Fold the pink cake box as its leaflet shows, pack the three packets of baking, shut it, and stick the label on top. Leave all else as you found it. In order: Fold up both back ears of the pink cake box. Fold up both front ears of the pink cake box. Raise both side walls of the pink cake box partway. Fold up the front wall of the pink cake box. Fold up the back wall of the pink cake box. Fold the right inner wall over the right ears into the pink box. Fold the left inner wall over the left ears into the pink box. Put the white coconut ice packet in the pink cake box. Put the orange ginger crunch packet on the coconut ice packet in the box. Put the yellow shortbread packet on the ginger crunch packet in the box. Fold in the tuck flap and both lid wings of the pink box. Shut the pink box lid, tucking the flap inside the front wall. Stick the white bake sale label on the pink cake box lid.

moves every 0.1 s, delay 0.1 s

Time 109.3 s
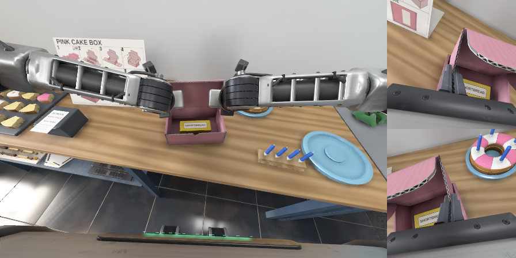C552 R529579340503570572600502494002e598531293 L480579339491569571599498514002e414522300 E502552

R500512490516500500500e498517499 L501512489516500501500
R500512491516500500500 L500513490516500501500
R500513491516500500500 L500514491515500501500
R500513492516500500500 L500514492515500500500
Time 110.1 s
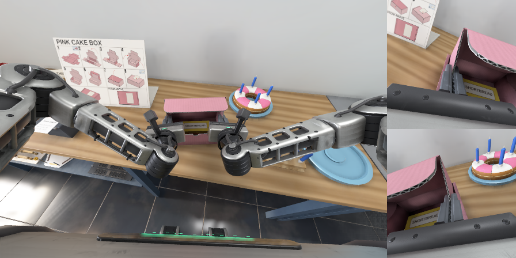C552 R529589333502533594600506496002e596547291 L480588332491533594599494512002e424538303 E502552

hold
hold
R500499500499500500524
R501499497499499499526
R506500484498495497500e509492496
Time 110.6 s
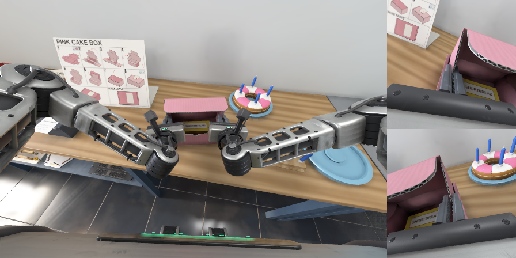C552 R529588333501534594600506496028e596546291 L480588332491533594599494512002e424538303 E502552

R512501473496491494504
R520500481493488492500
R525499497491487492504
R527498505490486492500
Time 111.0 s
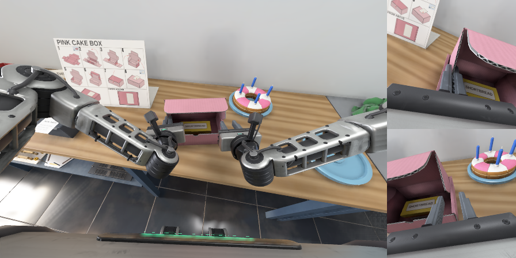C552 R536589326492541591599497510036e604542287 L480589332491533594599494512002e424538303 E502552

R525497505490486491505
R521494506490486491500e531475464
R516491507490486492506e524480468
R510487508490486492500
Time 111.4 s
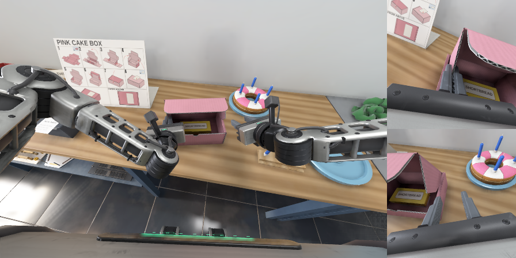C552 R546587328480555581594488531047e620529272 L480589332491533594599494512002e424539303 E502552

R504484509490485492506
R499480510490485492500e500475495
R496478510490486492507e496477501
R493477510489486491500e492473507
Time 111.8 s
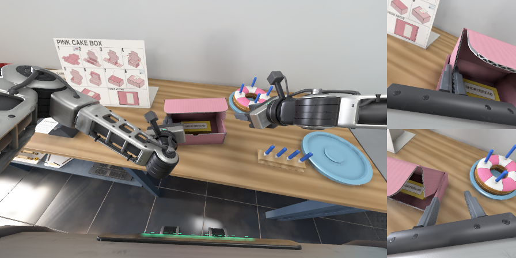C552 R547579332472569567584483552060e624518266 L480588332490533594599494512002e424538303 E502552

R492476510489486491505
R490478508490486491500
R488481506490486492504
R485485505490485492500
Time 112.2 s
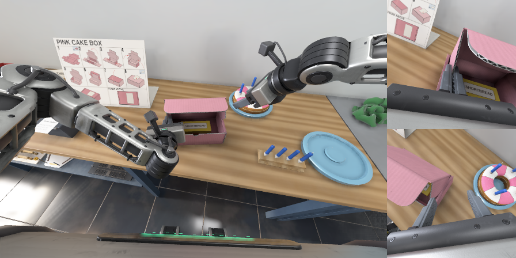C552 R543569336470581550569482571069e619506270 L480588332491533594599494512002e424538303 E502552

R483488503490485492503
R480492501490486491500
R477495499489486491500
R474498497490485492500
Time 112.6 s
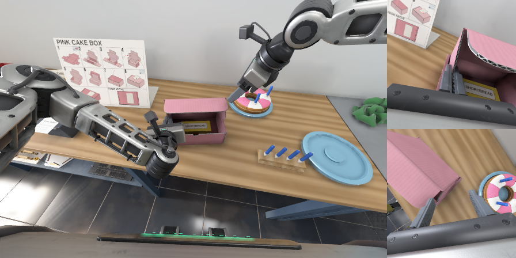C552 R536564338472591530550487586072e610500278 L480588332490533594599494512002e424538303 E502552

R472500496490485492503
R471502495490486492500e463495524
R471502495490486492500
R472502495490486491500
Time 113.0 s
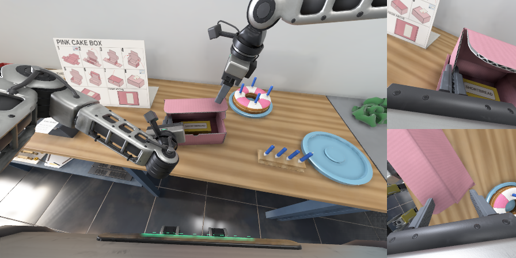C552 R524564336479597510529496596075e595498288 L480589332490533594599494512002e424538303 E502552

R472502496491486491504
R471501496491486492500
R471501496491486492500
R470504496491487492500
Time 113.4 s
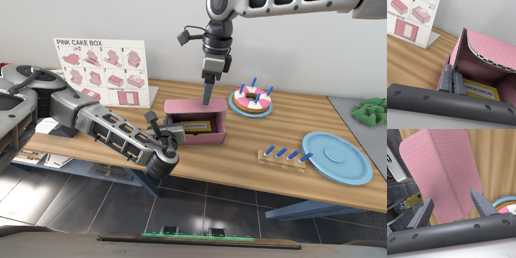C552 R511565334491599493508508599079e578499297 L480589332490533594599494512002e424538303 E502552

R468507497492489493500e450510509
R467512498495493496500e456511505
R470517498e468512503
R482520498
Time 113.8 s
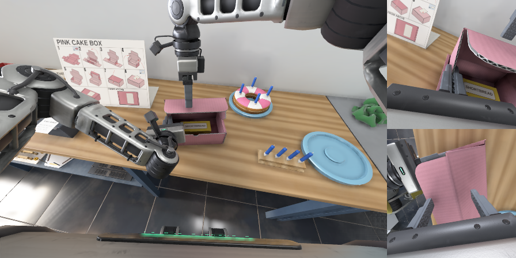C552 R498568333501598482496518598079e557504301 L480588332491533594599494512002e425538303 E502552

R494518499
R500512499
hold
hold
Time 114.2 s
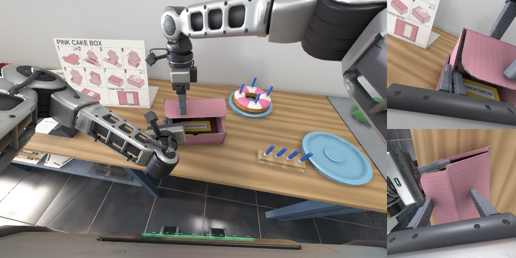C552 R495575332501598483496517598079e553508302 L480589332491533594599494512002e424538303 E502552

hold
L501500499499500500524
L501500496
L499501482497504500500e497499499
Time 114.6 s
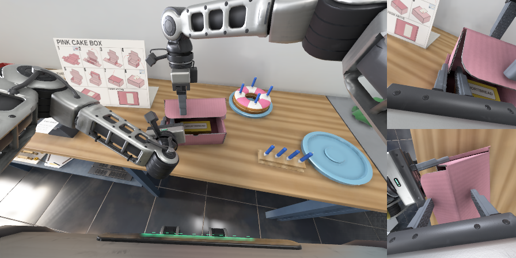C552 R495575332501598483496517598079e553508302 L480589331491534594599494512026e425538303 E502552

L495503471496509499500e485500495
L489504478494512496500e464497486
L486504491492513493500e447492476
L485503499491513491500e441487467
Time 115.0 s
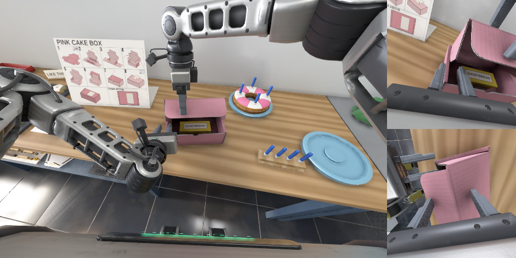C552 R495575332501598483496517598079e553508302 L477590323504540591600491499026e418538300 E502552

L488503501490513491500e442488460
L491504505490514491500e450488457
L495504510491514491500e460489460
L498504513490514491500e472491466
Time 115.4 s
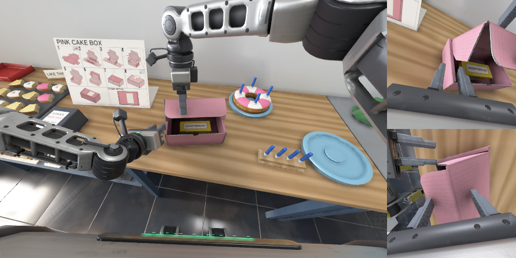C552 R495574332501598483496517598079e553508302 L472592325530551580595475480026e390532281 E502552

L500504515490514491500e478492472
L501503516490514490500e486493480
L501503516490514490500e492493488
L501503515490514490500e498489498
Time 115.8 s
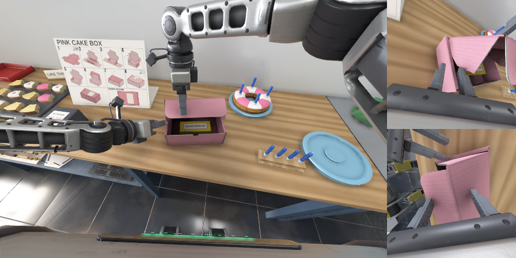C552 R495575332501598483496517598079e553508302 L472593331552556564585459467026e384529272 E502552

L501503514491513491500
L504509512492511493500
R500502500501500500500 L507515509494508494500
R500512500506500500500 L507517505
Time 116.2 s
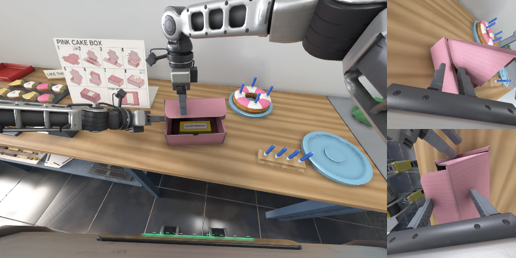C552 R495574332501599483496517598079e553508302 L473596337566556549575447460026e386525274 E502552

R500521499511500500500 L505515501499502499500
R500524501513500501500e507497500 L502511499
R500522505512500501494e504496499 L501511498
R500517506512500501500
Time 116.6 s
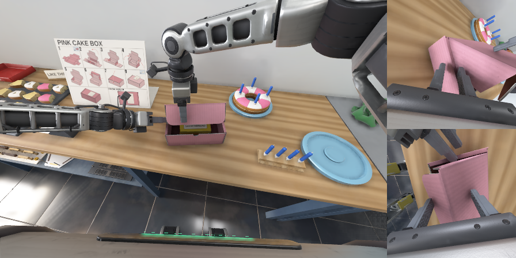C551 R495582332500600498496502600079e556507302 L474598338570554547571444458027e387530277 E502552

R500510503512500500490
R501506502512500500493
R501506501511500500492
R501507502511500501500
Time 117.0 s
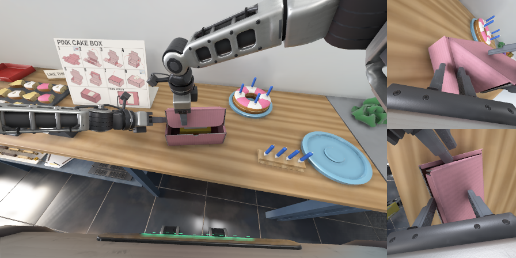C551 R495586333499599516496484599061e557504301 L474598338570553547571443458027e387530276 E502552

R500509501510500500497
R500506502506500500500
R500504501
hold
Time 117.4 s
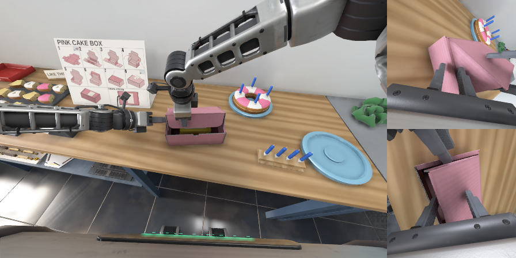C551 R495588333498596527496473596059e556501300 L474598338570553547571443458027e387530276 E502552

hold
hold
R500507500504500500497e494496498
R500513498508500500508e490494497
R500516496507500500500
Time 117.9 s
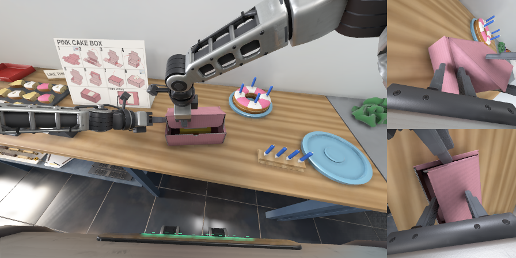C551 R495589332498595531496469595057e556500300 L474598338570553547571443458027e387530276 E502552

R501516496505500500500 L500508498
R501516497503500500500 L494494498
R501515497500500500497 L487479497499500504500
R501509498492500499496 L481474501504502508500
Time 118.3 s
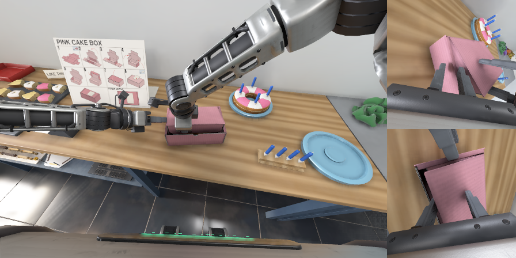C552 R495595330498592539496461592058e552499299 L472596337569555546572444459026e387527276 E502552

R501503498485500499508 L478483502507504511500
R500502498487500499500 L486493502505503508500
L495498501502501503500
R500503500
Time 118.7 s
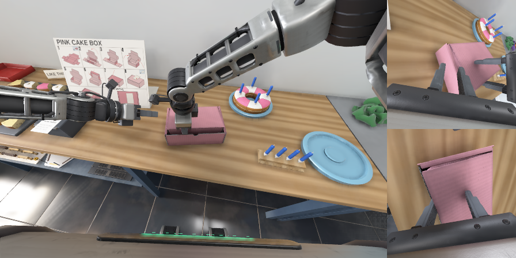C552 R495596329498596527495473596057e554503300 L465589338565559548576455453026e386514273 E502552

hold
R500500500500500500500
hold
L500500500
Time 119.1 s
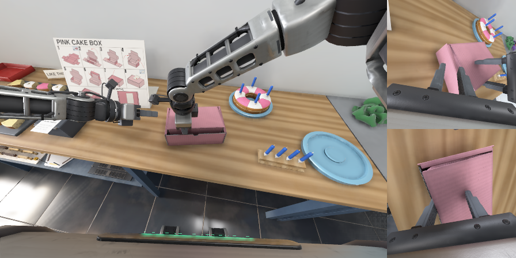C552 R495595329498596528495472596057e554503300 L465589338565559548576455453026e386514273 E502552

R500501501
hold
hold
hold
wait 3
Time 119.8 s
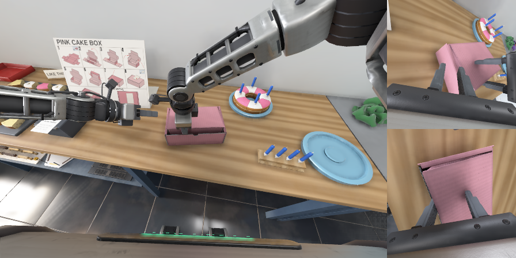C552 R495595329498596527495473596057e554503300 L465589338565559548576455453026e386514273 E502552

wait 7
Le498504498
Le498504498
Le497505497
Le496507496
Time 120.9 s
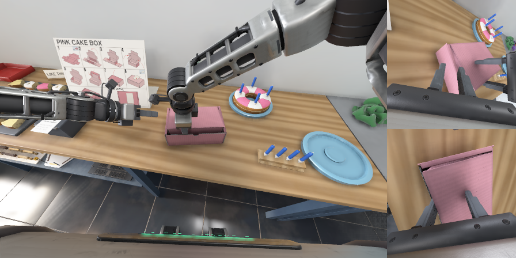C552 R495595329498596527495473596057e554503300 L465589338565559548576455453026e386514273 E502552

Le500500500
Le500500500
Le489525488
Le487532485
Le486538482
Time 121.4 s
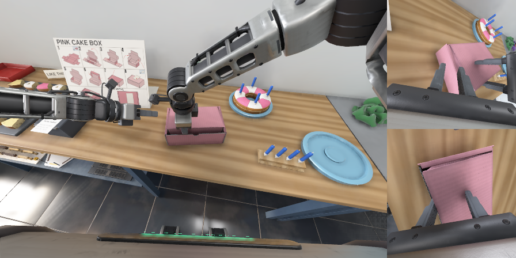C552 R495595329498596527495473596057e554503300 L465589339564558550577456454026e385517272 E502552

Le487537482
Re501502500 Le490533483
Le495521489
Le497516492
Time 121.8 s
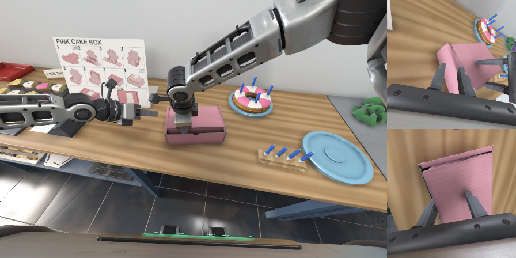C552 R495595329498596527495473596057e555502300 L465589337564559548576455453026e381527267 E502552

R500502500498500500503 L499499501501501501500e498512494
R500503499493500499500 L494499502503501504500e498504495
R500504498488500499500 L490497503504502506503e498500495
R500504497487500499500 L489497503504503507500
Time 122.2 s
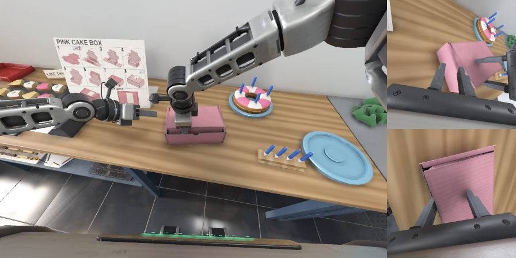C552 R495595329499597524495476597061e555504301 L464589338563560549577458451026e380532264 E502552

R500503496488500500516 L487497503505503508500
R500504493487500500500 L483495503508504510500
R500505492489500500503 L479493504510506513500
R500508493493500499500 L477493504510506514500
